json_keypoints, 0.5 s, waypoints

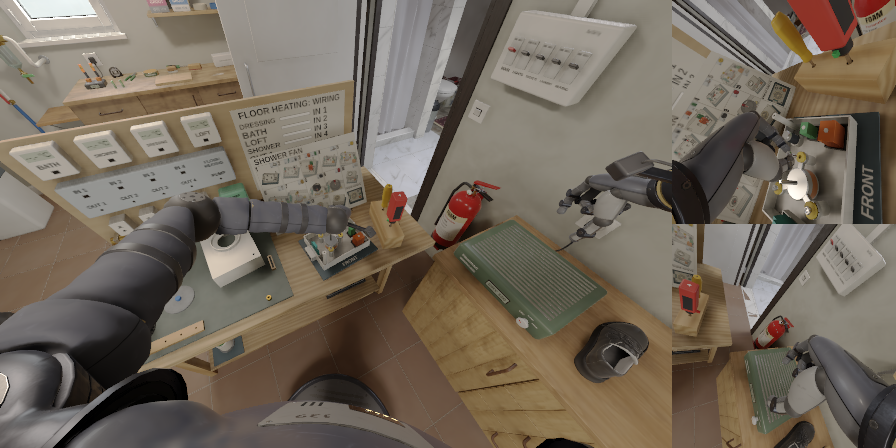R 469 -400 388, 0 0 -100, 99 -14 0, 37, tips 15 11 124, 15 82 126, 6 44 74, -10 40 66, -22 39 60. L 627 65 92, 12 14 -98, -98 16 -10, 0, tips 15 -36 124, 16 -56 125, 7 -44 70, -10 -40 63, -21 -40 56. Base. Head 8 50. Camera 126 11 717, 64 9 -77, 14 -99 0
{"right": {"points": [469.0, -399.9, 507.7, 441.4, -395.8, 387.6, 497.4, -404.0, 387.8], "thumb": [15.1, 11.2, 124.4], "index": [15.4, 82.0, 125.7], "middle": [6.0, 43.6, 74.0], "ring": [-9.9, 39.9, 66.0], "little": [-21.7, 39.2, 59.6]}, "left": {"points": [612.9, 47.7, 209.7, 617.7, 66.2, 90.8, 637.3, 63.1, 92.8], "thumb": [15.0, -35.8, 123.9], "index": [16.0, -56.4, 125.4], "middle": [6.6, -43.7, 70.0], "ring": [-9.6, -40.2, 62.9], "little": [-21.4, -40.1, 56.3]}, "base": [0.0, 0.0, 0.000], "head": [0.138, 0.873]}

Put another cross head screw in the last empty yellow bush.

{"right": {"points": [469.2, -400.6, 507.4, 441.2, -396.4, 387.3, 497.8, -404.6, 387.5], "thumb": [15.0, 10.9, 124.4], "index": [15.4, 82.7, 125.8], "middle": [6.0, 43.7, 73.9], "ring": [-9.9, 39.9, 66.1], "little": [-21.5, 39.2, 59.2]}, "left": {"points": [612.9, 46.7, 191.3, 617.5, 65.3, 72.4, 637.4, 62.1, 74.4], "thumb": [15.0, -38.2, 123.5], "index": [16.1, -54.0, 124.7], "middle": [6.6, -43.6, 69.8], "ring": [-9.7, -40.2, 62.8], "little": [-21.2, -40.1, 56.2]}, "head": [0.137, 0.873]}
